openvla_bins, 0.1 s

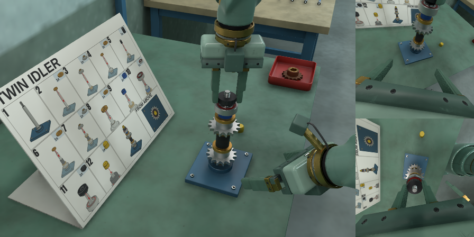R 98 -45 747, -1 81 59, 100 0 1, 36. L 177 98 722, -47 16 87, 80 -36 49, 110. Base. Camera 610, 0 -80 -60

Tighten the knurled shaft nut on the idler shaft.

128 128 128 127 162 153 55 128 128 128 128 128 128 255 128 128 128
